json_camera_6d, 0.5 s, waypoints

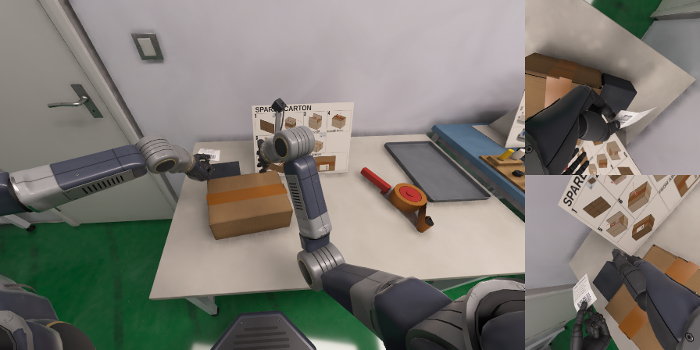R -72 -66 587, -90 6 43, 44 2 90, 28, tips 55 104 74, 26 141 100, 5 153 102, -17 142 101, -40 123 85. L -190 -57 644, 31 -50 81, 8 -84 -54, 0, tips 16 -43 124, 17 -54 124, 7 -45 63, -10 -43 56, -22 -42 51. Base. Head -3 47. Camera 1381, 0 -68 -73
{"right": {"position": [-0.072, -0.066, 0.587], "rotation": [-0.044, -0.998, 0.046, 0.435, 0.022, 0.900], "gripper": 0.028, "thumb": [0.055, 0.104, 0.074], "index": [0.026, 0.141, 0.100], "middle": [0.005, 0.153, 0.102], "ring": [-0.017, 0.142, 0.101], "little": [-0.040, 0.123, 0.085]}, "left": {"position": [-0.190, -0.057, 0.644], "rotation": [-0.948, -0.233, 0.216, 0.082, -0.837, -0.542], "gripper": 0.000, "thumb": [0.016, -0.043, 0.124], "index": [0.017, -0.054, 0.124], "middle": [0.007, -0.045, 0.063], "ring": [-0.010, -0.043, 0.056], "little": [-0.022, -0.042, 0.051]}, "base": [0.000, 0.000, 0.000], "head": [-0.052, 0.820]}

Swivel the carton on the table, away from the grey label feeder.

{"right": {"position": [-0.072, -0.067, 0.590], "rotation": [-0.043, -0.998, 0.049, 0.435, 0.025, 0.900], "gripper": 0.029, "thumb": [0.055, 0.104, 0.074], "index": [0.027, 0.144, 0.096], "middle": [0.005, 0.154, 0.102], "ring": [-0.018, 0.145, 0.097], "little": [-0.040, 0.123, 0.085]}, "left": {"position": [-0.189, -0.058, 0.648], "rotation": [-0.948, -0.233, 0.217, 0.083, -0.839, -0.538], "gripper": 0.000, "thumb": [0.019, -0.050, 0.121], "index": [0.018, -0.046, 0.121], "middle": [0.007, -0.045, 0.063], "ring": [-0.010, -0.042, 0.056], "little": [-0.021, -0.042, 0.051]}, "base": [0.000, 0.000, 0.000], "head": [-0.053, 0.819]}
